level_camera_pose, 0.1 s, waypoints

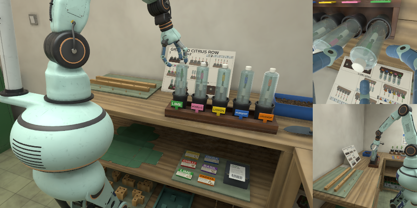R 107 205 1023, 39 92 7, -61 20 77, 75, tips 0 -46 146, 39 22 147, -39 22 147. Base. Camera 474, 1 39 92, 100 -2 0
R527551506539592507439520577075t500500500i500500500m500500500 B500500500

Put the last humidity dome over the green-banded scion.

R521542502531595504438517577074t500500501
